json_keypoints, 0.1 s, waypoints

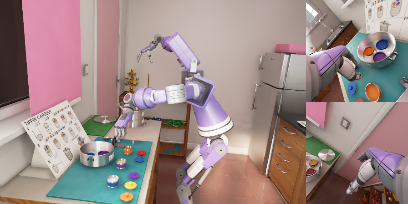R 464 -370 480, 0 0 -100, 100 0 0, 96, tips 15 -12 123, 21 106 124, 4 106 125, -13 107 122. L 462 448 115, -7 2 -100, -30 -96 0, 16, tips 15 -25 125, 15 -68 125, 6 -43 74, -10 -40 66. Base. Camera 197 1581 623, 9 -97 -24, -99 -10 6
{"right": {"points": [463.5, -370.1, 599.9, 405.8, -370.1, 479.7, 521.8, -370.0, 480.0], "thumb": [14.9, -12.0, 123.1], "index": [21.1, 105.6, 124.2], "middle": [3.9, 106.3, 125.3], "ring": [-12.5, 106.7, 121.6]}, "left": {"points": [470.3, 445.7, 234.9, 457.2, 431.1, 115.2, 467.7, 465.0, 115.2], "thumb": [15.1, -25.1, 124.6], "index": [15.4, -68.3, 125.1], "middle": [6.1, -43.1, 74.0], "ring": [-9.8, -40.5, 65.6]}, "base": [0.0, 0.0, 0.000]}

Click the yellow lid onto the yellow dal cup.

{"right": {"points": [463.6, -369.2, 599.8, 405.7, -369.2, 479.8, 521.7, -369.2, 479.9]}, "left": {"points": [450.5, 521.6, 221.2, 443.2, 505.5, 101.2, 446.5, 540.8, 101.5], "thumb": [15.2, -25.1, 124.7], "index": [15.6, -68.0, 125.5], "middle": [6.1, -43.2, 74.2], "ring": [-9.8, -40.5, 65.7]}, "base": [0.0, 0.3, 0.000]}
